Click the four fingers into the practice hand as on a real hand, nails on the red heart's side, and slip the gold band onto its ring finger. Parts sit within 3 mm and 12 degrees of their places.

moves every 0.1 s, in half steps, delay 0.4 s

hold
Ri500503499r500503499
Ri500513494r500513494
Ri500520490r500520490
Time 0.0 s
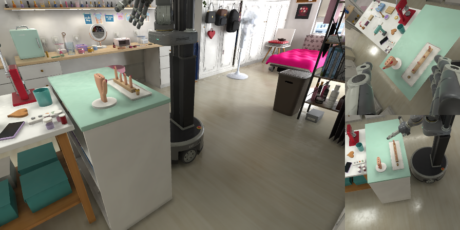C529 R444507518437576485523538590152t500408676i530590678m500590678r470590678e484413619

Ri500528482r500528482
Ri500522485r500522485
Ri500515489r500515489
Ri500507494r500507494
hold
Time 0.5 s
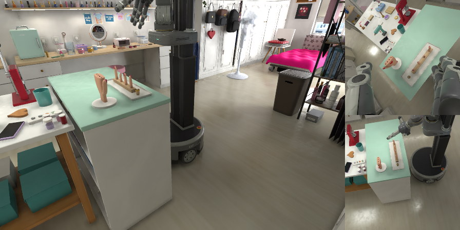C529 R444507518437576485523538590152t500408676i530605671m500590678r470605671e484413619

Rt500501500m500499500
R498502501500504500500t500509500m500491500
R497506500500512497500t500512500m500488500
R496512498501520494500t500511500m500489500
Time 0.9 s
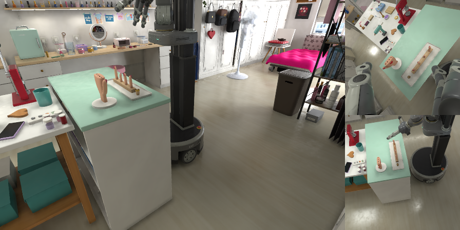C529 R444507518437576485523538590152t500407676i530623659m500590678r470623659e484413619

R494518499500528493500t500509499m500490499
R493520500500534493500t500508499m500489499
R491520501501536492500t500507500m500489500
R490520500501536492500t500506500m500488500
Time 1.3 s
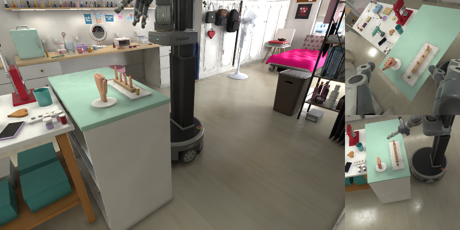C529 R443508518437577489529537588140t500417677i530621661m500580679r470621661e484413617

R490520500501534492500t500507500m500488500
R491520501501534492500t500508500m500488500
R491520501501536492500t500508500m500488500
R490520500501536492500t500509500m500488500
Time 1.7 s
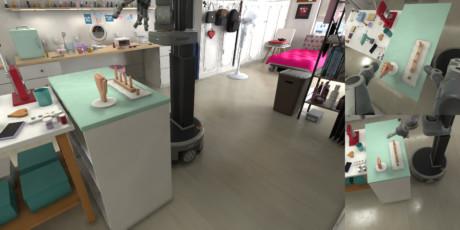C529 R442513519441581505553534577118t500426676i530621661m500567678r470621661e483416607

R490522500501534492500t500509500m500488500
R491522501501534492500t500509500m500488500
R490520502500534493500t500510500m500488500
R490520502500534493500t500510500m500488500
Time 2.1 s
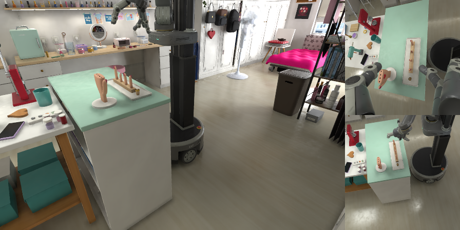C529 R440517519450584521575529560096t500433676i530621661m500553678r470621661e481419596

R491520501501534492500t500510500m500495500
R488520501501534492500t500511500m500495500
R488520501500536490500t500511500m500497500
R490520502499536491500t500512500
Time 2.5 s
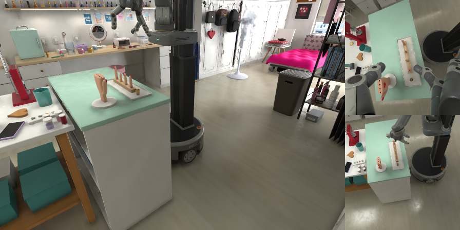C529 R438522520462586533589524538071t500444676i530621661m500538678r470621661e478423587

R490522502500534493500t500512499
R490520502501534492500t500504499i500504497m500493499
R490520502501536492500t500512497i500501499m500479494r500501499
R489522505501536492500t500502500i500504497m500498500r500504496
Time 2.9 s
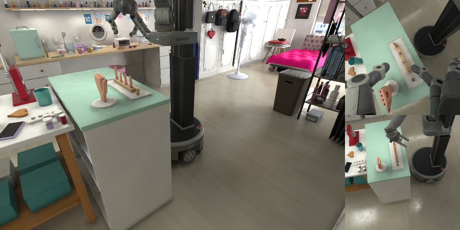C529 R436527520479588542598518512053t500455676i530621661m500532678r470621661e474428580

R491520504500534490500t500511498i500499500m500491497r500502498
R490520502499534491500t500500501i500502498m500512503r500505496e480516485
R488522504500534493500i500502498
R491520504501534492500i500503497
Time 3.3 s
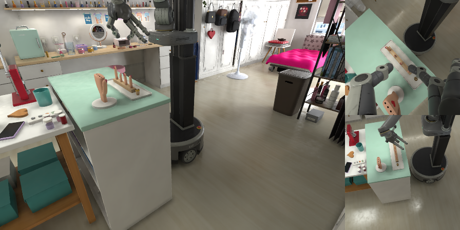C529 R435532520496588547598512485031t500466675i530622659m500520675r470620661e469432575

R489520505500536490500i500505496r500504496
R489522505499536491500i500505496
R489522505500536493500r500503497
R491520504500534493500i500502498r500504496
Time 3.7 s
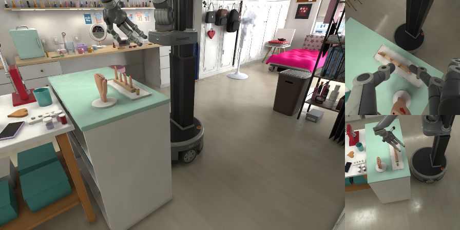C529 R433536521514588546591506459037t500468675i530621660m500528678r470622660e464436571

R491520504499534491500r500503497
R489520505500536490500
R489522505501536492500
R491522504500536493500
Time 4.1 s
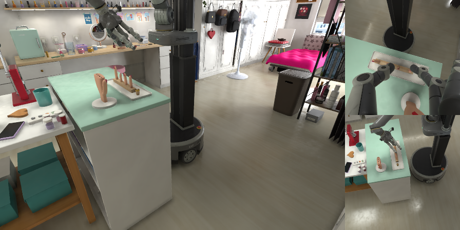C529 R431541522532586540576501436040t500467676i530625657m500530678r470621660e457439570

R492520506499534491500r500503497
R490520507499534491500e483506504
R490522507500536493500
R492522506501536492500r500503497
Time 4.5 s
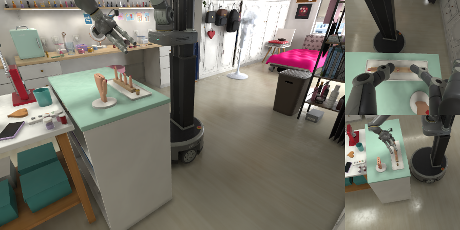C529 R429546522547583530556498417040t500467676i530625657m500531678r470620661e451441570

R492520506500536493500
R492520506500534493500r500503497
R492520506500534493500r500503497
R492522506499536491500r500503497
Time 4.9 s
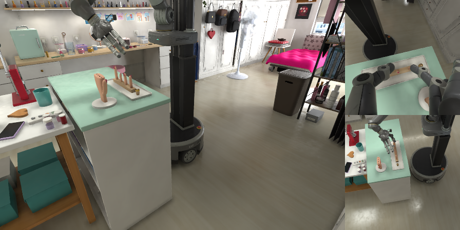C529 R428551523558580515531495405040t500467676i530624657m500531678r470619662e448443571

R492520506499536491500
R492520506500534493500e492500503
R492520506500534493500e494500502
R495518506501530494500r500506495
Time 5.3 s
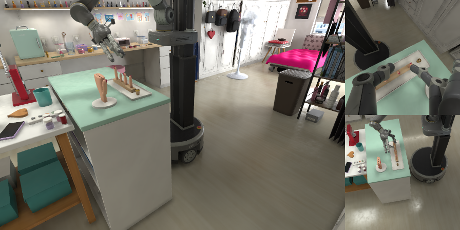C529 R426555524565576499504495400040t500467676i530624657m500531678r470617664e444443573

R495514506501522494500
R497506502500514497500
Rr500505496
Rr500505496
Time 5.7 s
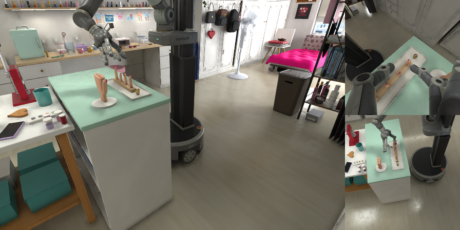C529 R424560525567572481478496403040t500467676i530624657m500531678r470616665e441444574

Rr500505496
Rr500504496
R505512504
R513530508r500503497
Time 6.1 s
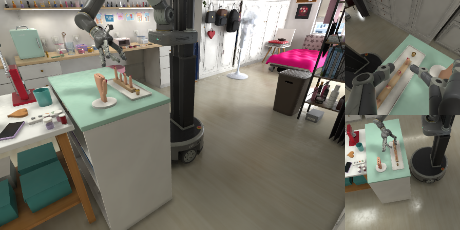C529 R424561525567571476469497405040t500467676i530624657m500531678r470620662e440443575

R512548506
R505560504r500503497
R501564502498502501500r500504496
R498566501e483540475
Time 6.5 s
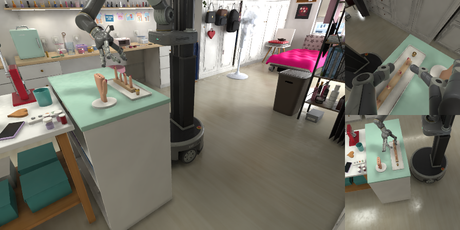C529 R425563525567571476469497405040t500467676i530624657m500531678r470621660e440444575

R500562500r500503497
R500558500
R500548500
R500532500r500503497
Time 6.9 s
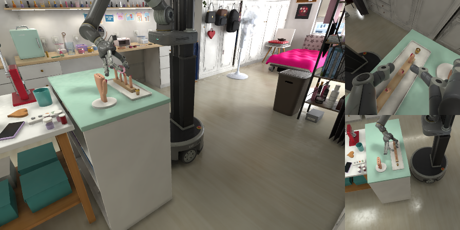C529 R426576526567570475469496405040t500467676i530624657m500531678r470621660e437450571

R500516500
Rr500503497
R498500501500500500500r500503497
hold
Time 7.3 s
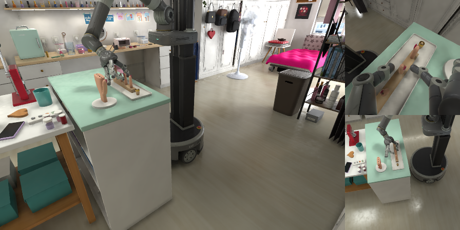C529 R426588526567570475469496405040t500467676i530624657m500531678r470620661e433459567

Rt500501500m500499500r500506495
R500502500t500505500m500495500
hold
R500502500m500495500r500503497
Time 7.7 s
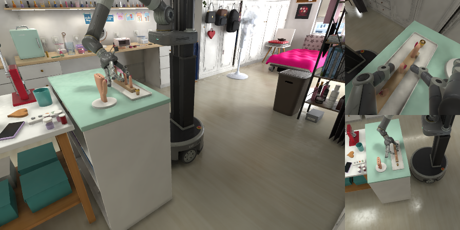C529 R426590526567570475469496405040t500467676i530624657m500531678r470618663e432460566

Rt500504500m500495500
Rt500504500m500495500
Rt500504500m500495500
Rt500504500m500495500
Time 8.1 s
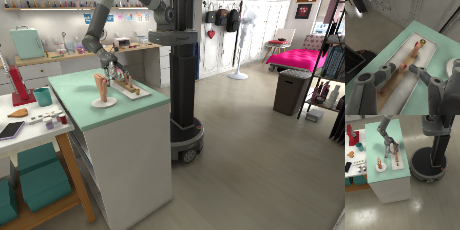C529 R426590526566570475469496405032t500471676i530624657m500527678r470624658e432460566

Rt500504500m500495500
Rt500504500m500495500
Rt500504500m500495500
Rt500504500m500495500
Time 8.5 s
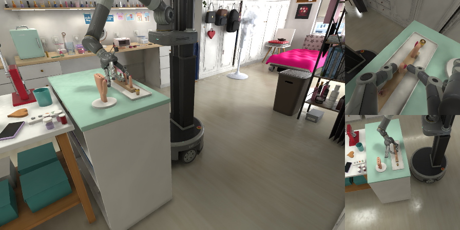C529 R426590526566571475469496405022t500475676i530624657m500521678r470621660e432460566

Rt500499500m500499499
Rt500511495i500496503m500481491r500501499
R498486501t500522490i500493506m500465481r500498502
R498466501t500530485i500493506m500458474r500494505
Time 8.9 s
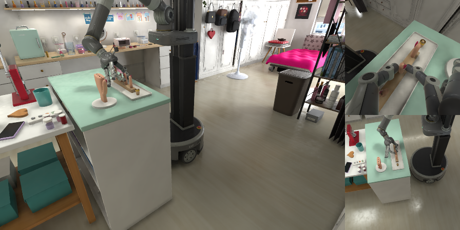C529 R426590526566571475469496405014t500479676i530624657m500516678r470621660e432460566

R500438500i500492506r500492506e523458516
R502412499500500500500t500529485i500492506m500458474r500492506e533444523
R501408494500510500500i500492506r500493505e536438531
R499420488500524500500i500492505r500494504
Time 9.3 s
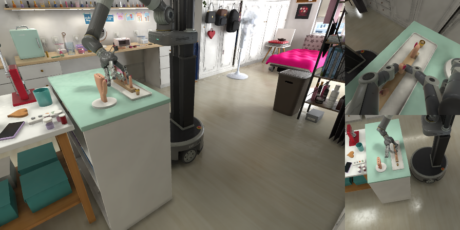C529 R425588526566571475469496405009t500480675i530620661m500513677r470619662e432460566

R497444482500532497500t500528486i500492505r500495503
R497470478500534497500i500492505r500496503
R497484478500536500500i500492505r500496502
R499488478500536500500
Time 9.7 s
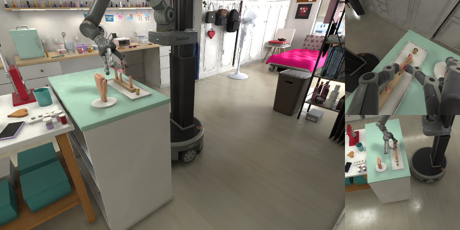C529 R425570525564571471463496407008t500481674i530611668m500513677r470611668e439448572

R498488480500536500500i500497501r500499500
R498490480498536501500i500499500r500497501
R499490478498538501500i500499500r500495502e535480508
R499488478500538500500i500497501e538480505
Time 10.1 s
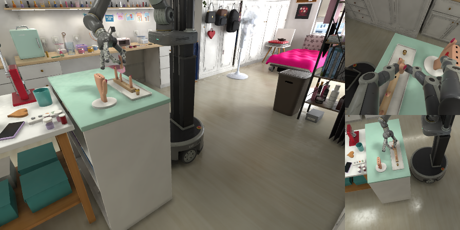C529 R424563520554571455439496421008t500481674i530601674m500513677r470605672e445440576

R499490478500536500500r500494503e536480509
R499490478498536501500i500496501r500495502e537480511
R499490478498536501500
R501488477501536502500
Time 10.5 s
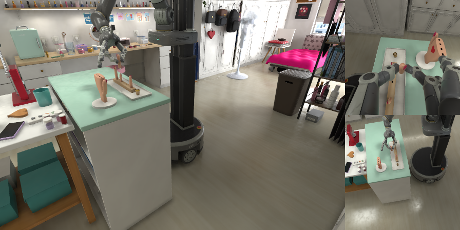C529 R424561515540571441419496441008t500481674i530599675m500513677r470600674e451435579

R500488476501538502500
R500490476500538500500
R500490476498536501500
R500490476500536503500
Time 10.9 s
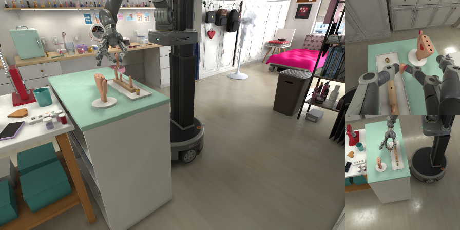C529 R423559509522570432406496466008t500481674i530594676m500513677r470595676e459430581

R499488474501538502500
R502488474500538500500
R500488473498536501500
R500490473500536503500
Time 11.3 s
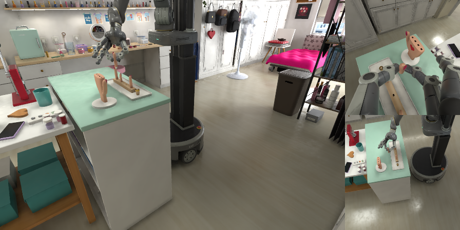C529 R422556504502570429400496493008t500481674i530594676m500513677r470594676e468427583

R500490473501536502500
R500488473501536502500
R499488471500538503500
R499488471500538503500
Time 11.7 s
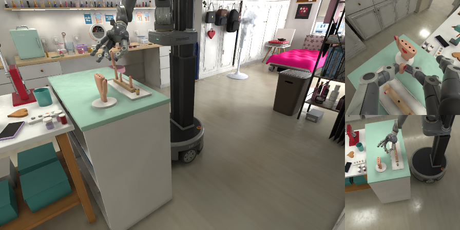C529 R422554498482570431402497522008t500481674i530594676m500513677r470594676e476425584

R500490468501536502500e591534466
R500488468501536502500e593542462
R500486468500538503500
R500488468500538503500
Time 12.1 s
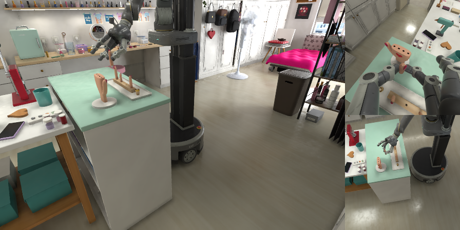C529 R421552493464571440413497549008t500481674i530594676m500513677r470594676e488426581

R497490468500536503500
R497490468500536503500
R497490468500536503500
R498492470501536502500
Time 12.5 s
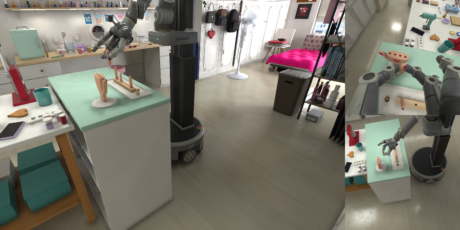C529 R421550487448571453430497571008t500481674i530594676m500513677r470594676e506434575

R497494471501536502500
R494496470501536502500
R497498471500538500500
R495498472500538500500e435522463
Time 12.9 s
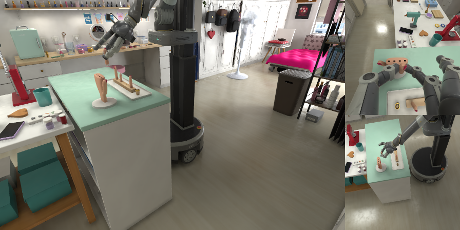C529 R420548481437571469452496588008t500482674i530594676m500513677r470594676e513442568

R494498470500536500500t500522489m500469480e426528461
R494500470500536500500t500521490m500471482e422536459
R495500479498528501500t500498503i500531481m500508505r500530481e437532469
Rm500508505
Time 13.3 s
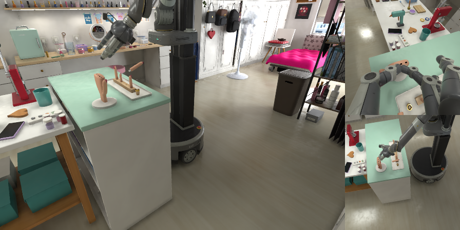C529 R420547475430571489480496598000t500487672i530594676m500504673r470594676e506447560

Rt500497501i500524484m500503502
R501498502t500508497i500503497m500486494r500503497
Rt500500501i500502498m500503501r500503498
hold
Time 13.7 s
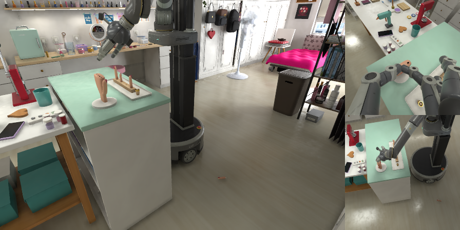C529 R418547469429571505503496600000t500486674i530610668m500506675r470609669e490454552

Rm500506502
hold
hold
hold
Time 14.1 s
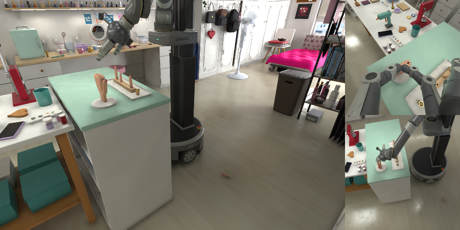C529 R419547469429570504502496600000t500486675i530622659m500508677r470623659e490454552

hold
hold
hold
B500500503
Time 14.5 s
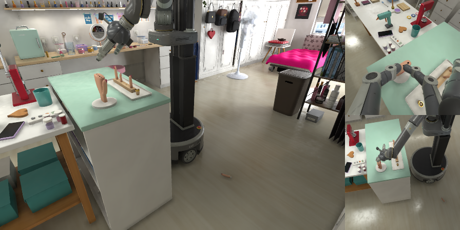C529 R419547469429570504502496600003t500485676i530624657m500512678r470625657e490454552

B500500511
B500500522
R504500499 B500500532
B500500541
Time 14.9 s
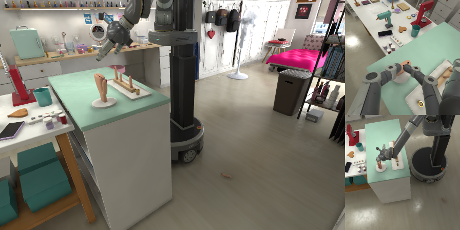C529 R419547469429570504502496600003t500485676i530624657m500512678r470625657e490454552

B500500550
R502498499 B500500558
B500500565
B500500571
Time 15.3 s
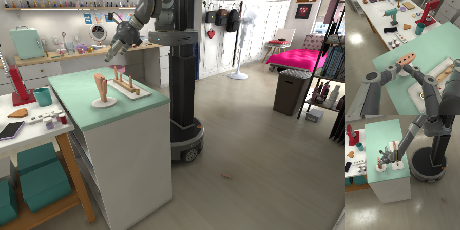C529 R432547464429571499495496600003t500485676i530624657m500512678r470625657e495454552

R501500502 B500500574
B500500577
B500500577
B500500577
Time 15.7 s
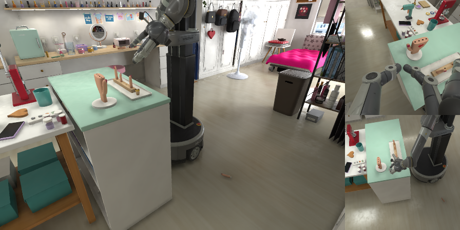C529 R466547455431571486476496597003t500485676i530624657m500512678r470625657e511454553

B500500575
B500500572
B500500567
B500500560
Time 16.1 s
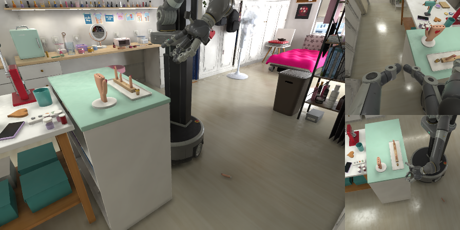C529 R511547453436570470454496589003t500485676i530624657m500512678r470625657e531454559

B500500553
R497500500 B500500545
B500500535
R496498498 B500500525
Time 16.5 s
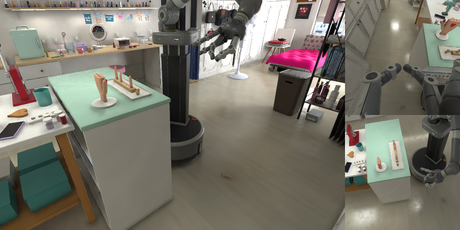C529 R551547460444570456436496577003t500485676i530624657m500512678r470625657e548454568

B500500515
R496500498
hold
hold
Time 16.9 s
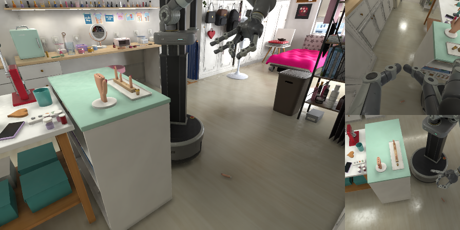C529 R573547469450570450427496568003t500485676i530624657m500512678r470625657e557454576

hold
hold
Rt500499501m500502501
Rt500485506m500516505
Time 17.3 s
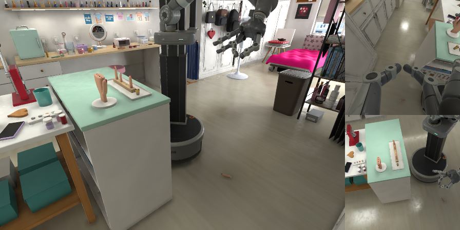C529 R576547470451570449425496566003t500485676i530624657m500512678r470625657e559454578

Rt500459508m500542507
Rt500436503m500564502
Rt500438496m500563495
hold
Rt500475492
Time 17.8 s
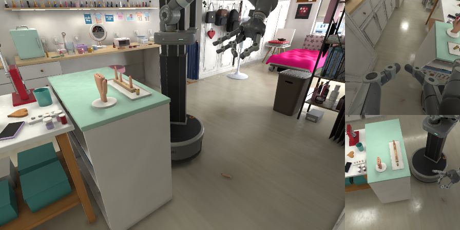C529 R576547470451570449425496566018t500479679i530624657m500520681r470625657e559454578

Rt500486495
Rt500492497
R500500507500500497500t500503499m500495500
R497500527500500493500t500512500m500489500e480472509
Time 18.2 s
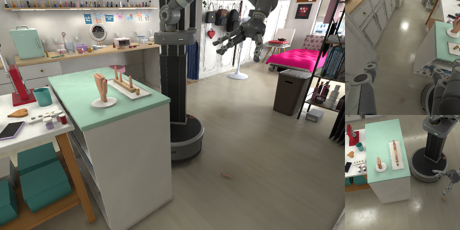C529 R576547470451570449425496566148t500416679i530624657m500587679r470625657e559454578

R493498549501502484500m500489500e460446516
R491498575502504474500t500510499m500490499e434424522
R495504594503504469500t500508499m500490499e422418528
R498516599506504467500t500507500m500489500
